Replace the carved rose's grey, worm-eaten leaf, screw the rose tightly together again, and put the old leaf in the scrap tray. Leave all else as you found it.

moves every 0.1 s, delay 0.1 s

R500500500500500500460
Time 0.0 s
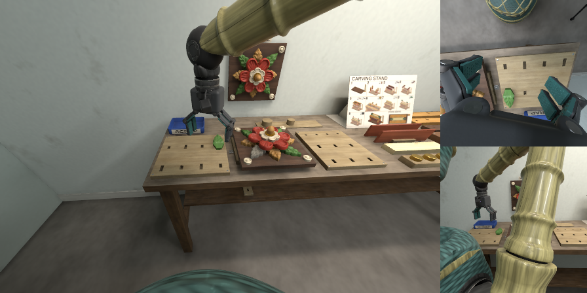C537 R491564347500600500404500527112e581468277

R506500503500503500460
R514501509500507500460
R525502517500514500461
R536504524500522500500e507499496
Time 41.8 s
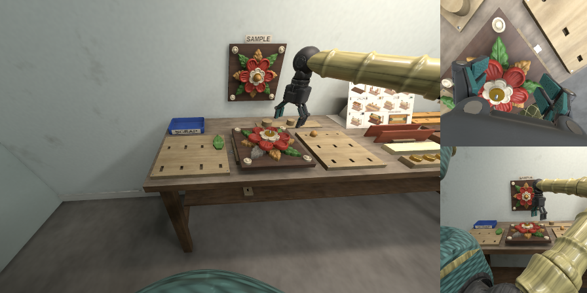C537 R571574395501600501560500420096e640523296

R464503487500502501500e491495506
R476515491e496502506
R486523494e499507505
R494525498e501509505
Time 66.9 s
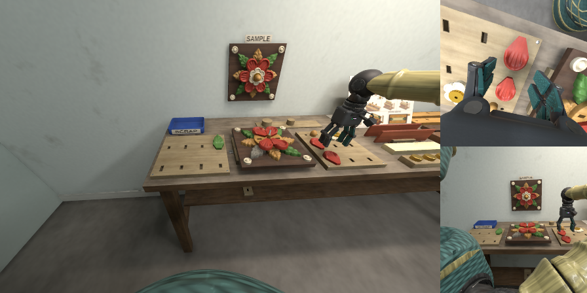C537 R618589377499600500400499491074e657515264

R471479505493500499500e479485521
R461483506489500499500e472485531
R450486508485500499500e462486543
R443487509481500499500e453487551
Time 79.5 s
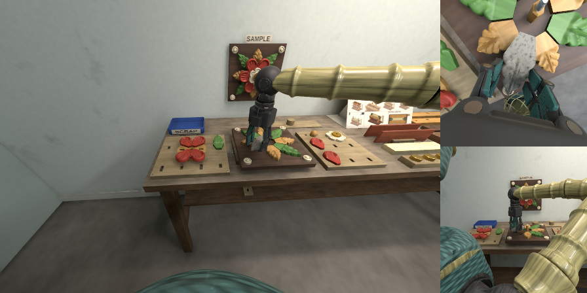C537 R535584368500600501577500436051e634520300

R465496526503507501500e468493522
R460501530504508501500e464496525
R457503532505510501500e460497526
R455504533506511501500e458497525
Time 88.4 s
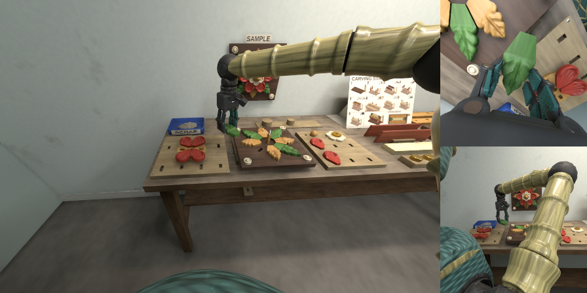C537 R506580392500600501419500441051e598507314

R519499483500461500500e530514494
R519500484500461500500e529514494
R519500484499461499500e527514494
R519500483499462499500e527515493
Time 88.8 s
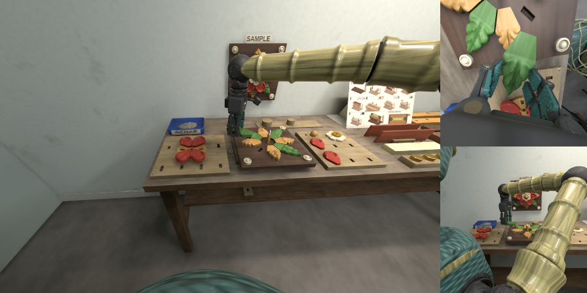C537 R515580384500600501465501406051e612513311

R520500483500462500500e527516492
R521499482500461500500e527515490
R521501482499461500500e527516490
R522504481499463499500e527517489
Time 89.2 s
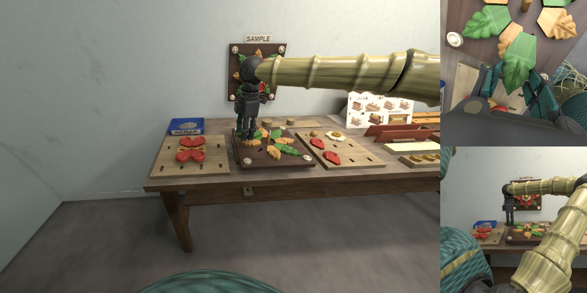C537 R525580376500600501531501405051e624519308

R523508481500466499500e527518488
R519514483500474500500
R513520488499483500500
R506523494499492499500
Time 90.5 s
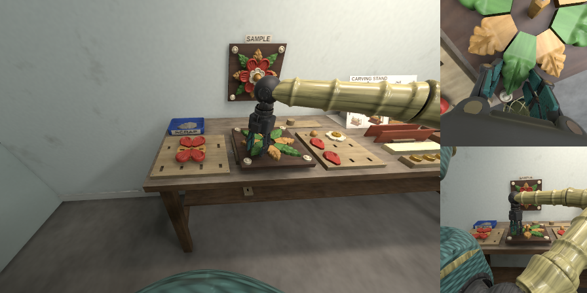C537 R536592367500600500577500436051e638531303

R499504499
R500503499
R500502500
hold
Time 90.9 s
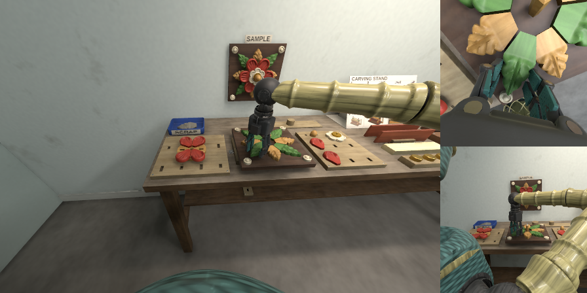C537 R536593367500600500577500436051e638532303

R500501500
R500501500
R500501500
R500502500
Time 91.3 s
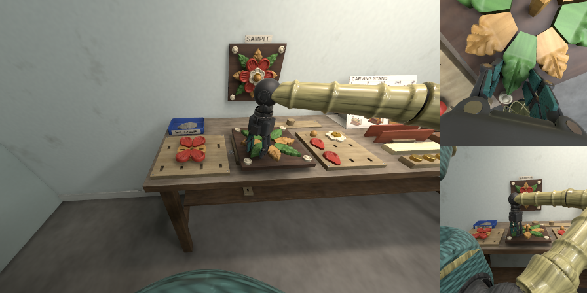C537 R536594367500600500577500436051e638532303

R500503500
R499504500
R499504500
R500504499
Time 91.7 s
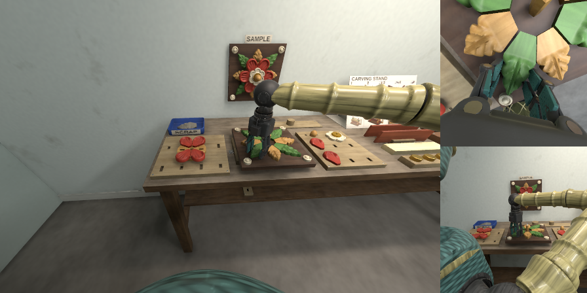C537 R536595367500600500577500436051e638532304

R500504499
hold
R499501500500500500500
hold
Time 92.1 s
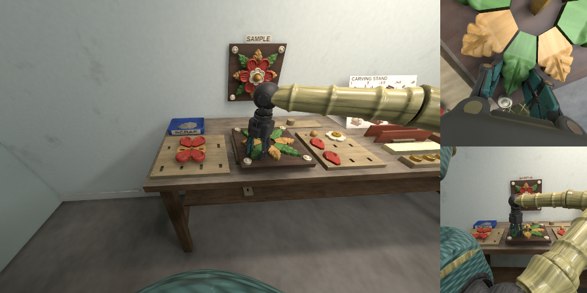C537 R536597367500600500577500436051e638533304

hold
R499500500500500500510
hold
hold
hold
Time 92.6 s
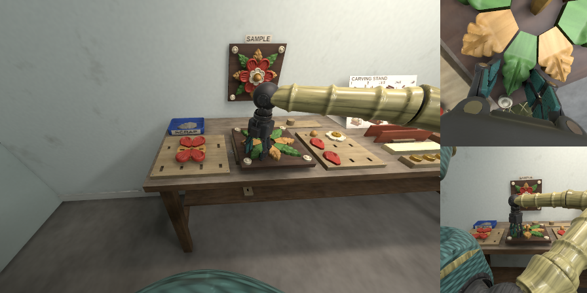C537 R536597367500600500577500437062e638533304

R500495500
R500486500
R499477500500501500500e498491497
R496472500499502500500e495490499
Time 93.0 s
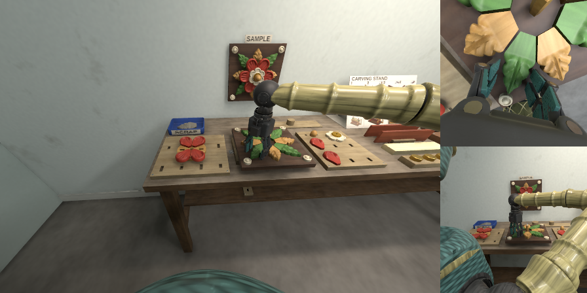C537 R536594367500600500577500437062e638531303

R489475501498507500500
R480481503496513499500
R471489505493522498500
R462496507491531497500e460485523
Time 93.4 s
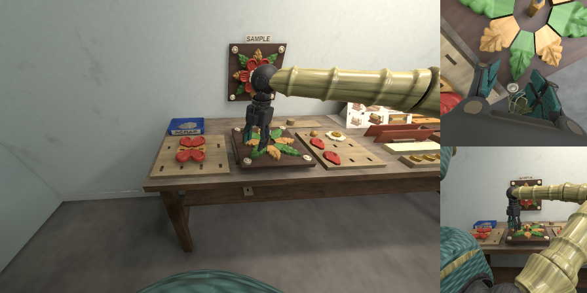C537 R531584367500600497570498428062e633526305

R458500507489538495500e453486526
R457502506488541493500e450485524
R458502506489543490500e448485521
R460503506489543488500e447487519
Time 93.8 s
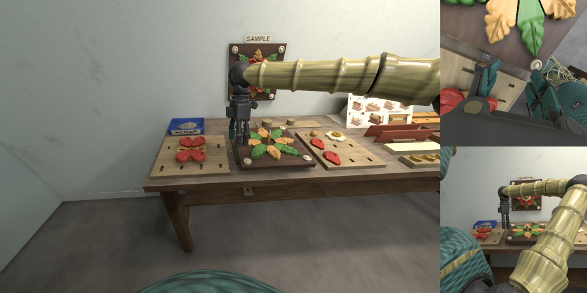C537 R514583370502598480522480405062e613519314

R461502506489542486500e447488516
R462502505489541485500
R461502505489540482500
R461502506489540480500e440495512
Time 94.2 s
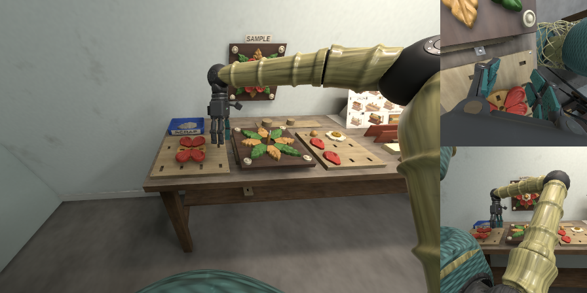C537 R497584372504592462456467416062e589513322

R458503506489539478500e439501512
R457503506489537477500e436505511
R457505506491532478500e439509509
R461509505493525481500
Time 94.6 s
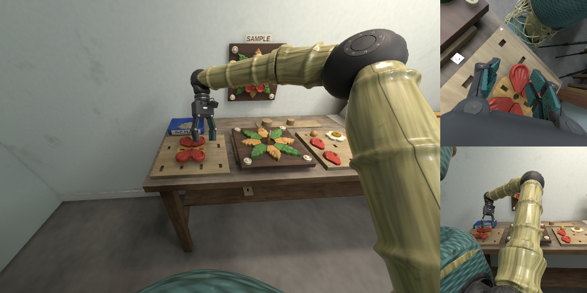C537 R479585375505583444410480462062e561513326

R472513504495517487500
R483516502497510492500
R493513501
R498506500500501499500
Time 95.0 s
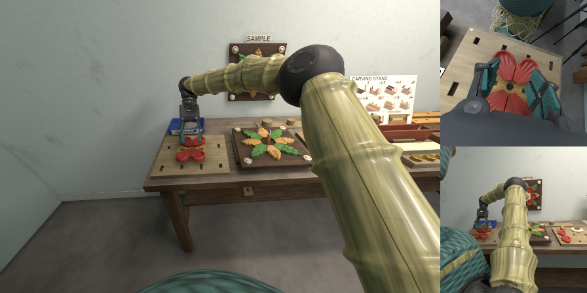C537 R467589377506577437401498488062e544519329

hold
hold
R500500500
R500500500500500500512
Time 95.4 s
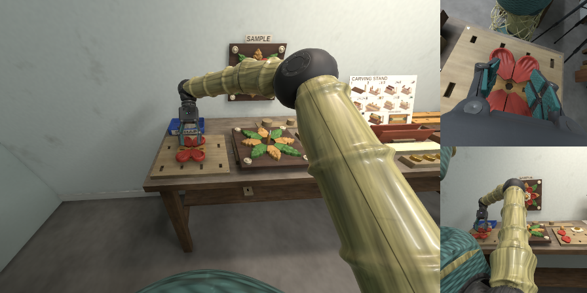C537 R466591377506577436400501491062e543519329

hold
hold
hold
R500504500
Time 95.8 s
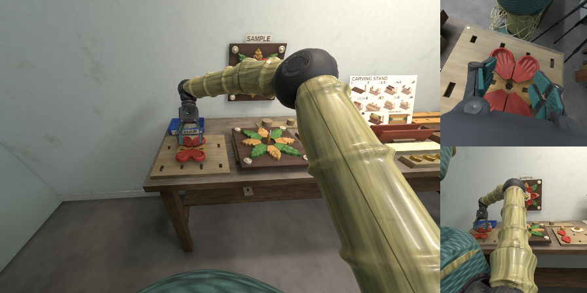C537 R466591377506577436400501491074e543519329

R500511499500500501500
R499516499
R500515500
R500510500
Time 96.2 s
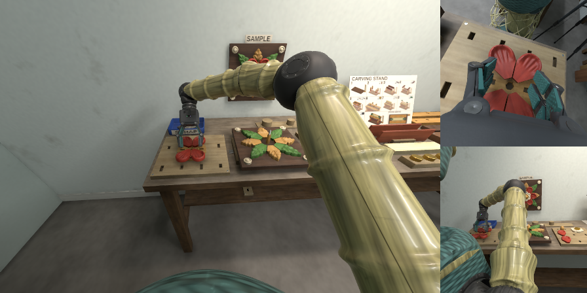C537 R466595377506577436400500491074e543521330

R500504500
hold
hold
R500500500500500500480
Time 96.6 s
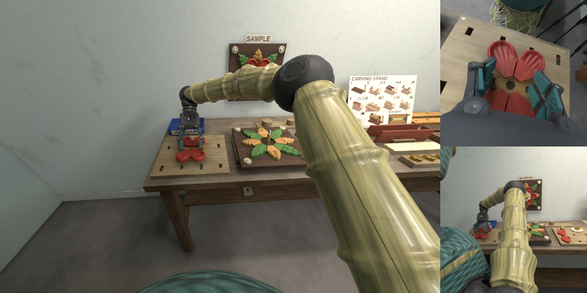C537 R466598377506577436400500491073e543522331

hold
hold
hold
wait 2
R500494500
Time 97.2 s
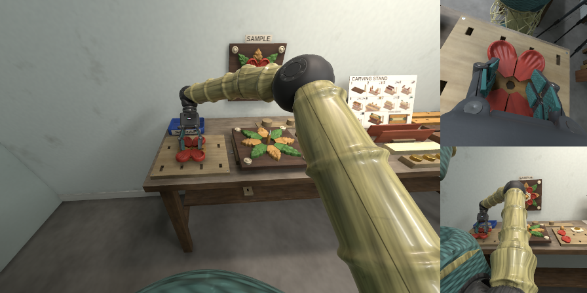C537 R466598377506577436400500491064e543522331

R500486500e502495498
R501476500e503491496
R505470500e504488494
R513471501e510487493
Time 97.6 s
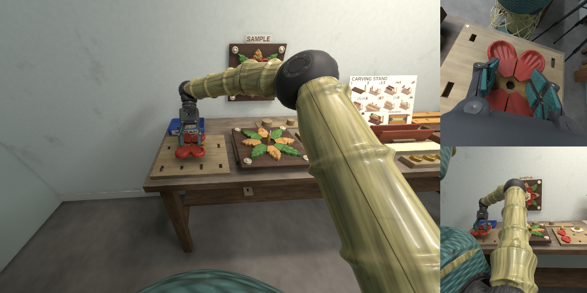C537 R466591377506577436400499491064e544520330

R523475502e517486493
R536481503500500500500e526487494
R545486504e533488493
R551489504e535489493
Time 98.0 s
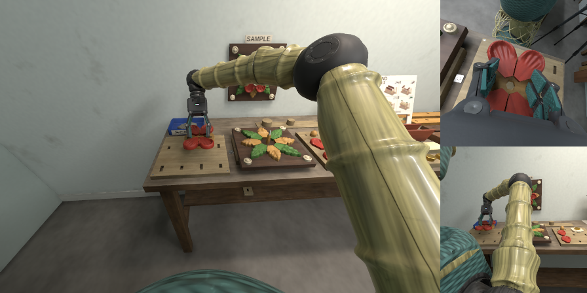C537 R476582378506577436400500491064e551514327

R552490505e535491493
R552491505e535493492
R553491505e533493492
R553490504e532493491
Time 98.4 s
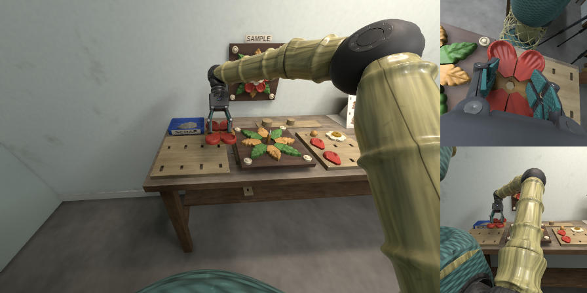C537 R501577380505577436400499491064e567510324

R552490505e531495491
R552491505500499499500e530497491
R553491504e529497491
R553490504e528498490
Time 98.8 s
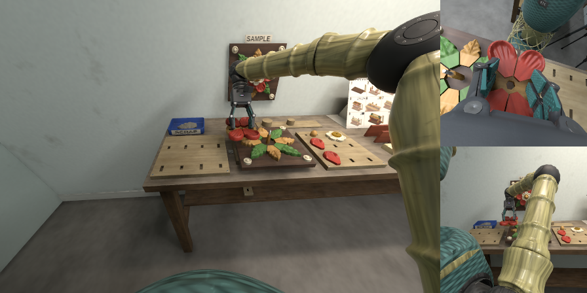C537 R521574382505577436400499491064e581507320

R552491504e520493488
R549493505e512489488
R545496504
R533503503
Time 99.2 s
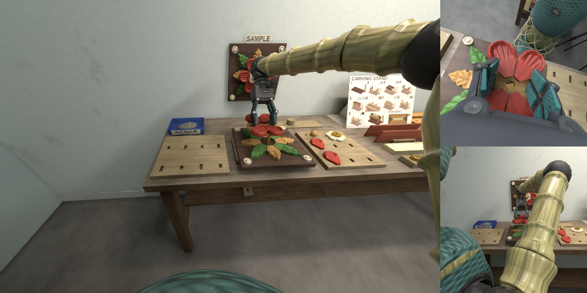C537 R546570385505577436400499491064e591505315

R521509502
R507507501
hold
R499499500
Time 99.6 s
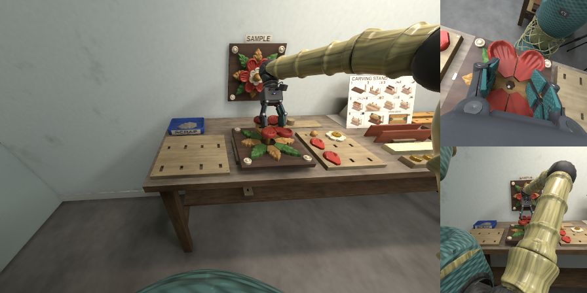C537 R554573385506577436400499490064e595505314

hold
hold
R500500501
R500501502500501500500
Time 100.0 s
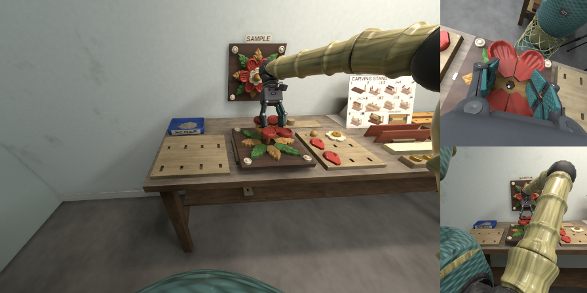C537 R554573386506577436400500490064e595505314

R500503502
R500504501
R499505500
R499505499
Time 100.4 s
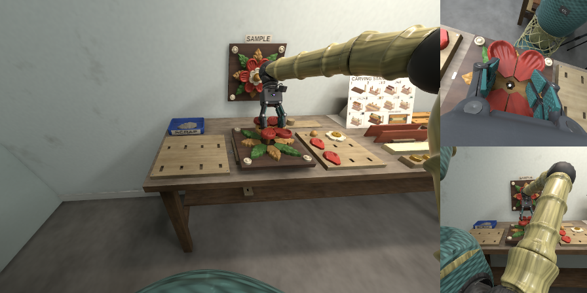C537 R554575386505577436400500491064e595506315

R500505500
R500504500
R500505500
R500505500
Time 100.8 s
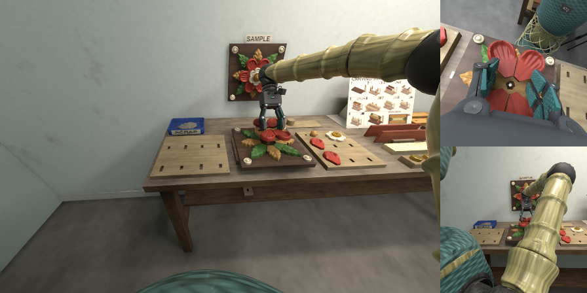C537 R554577386505577436400500491064e595507315

R500504500
R499503500
R499502500
R500502500
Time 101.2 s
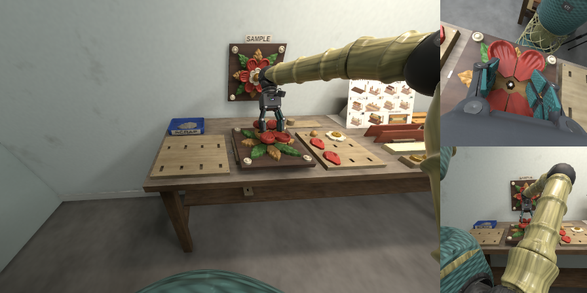C537 R554579386505577436400500491064e595508316

R500503500
R500503500
R499504500
R499505500
